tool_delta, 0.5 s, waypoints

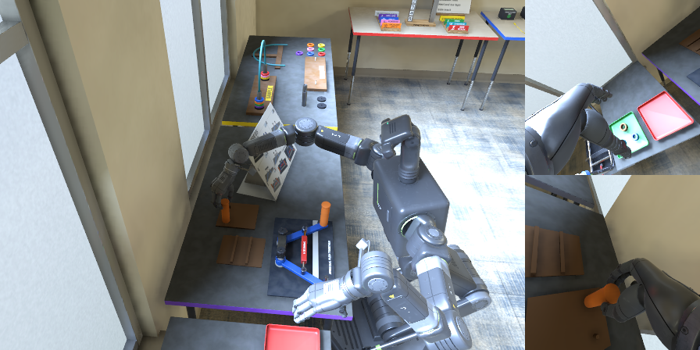R -158 1199 1279, 0 100 0, -70 0 -71, 36, tips 15 21 124, 24 71 125, 6 72 125, -10 40 66, -21 39 60. L 151 941 602, 0 100 0, 99 0 -10, 96, tips 15 12 123, 21 -106 124, 4 -106 125, -13 -107 122, -28 -104 102. Base. Camera 1313, 0 63 77, 100 0 0

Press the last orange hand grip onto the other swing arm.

R500500500500500500491t500503500i499496500m501496500r500500500l500500500 L500500500 B500500500
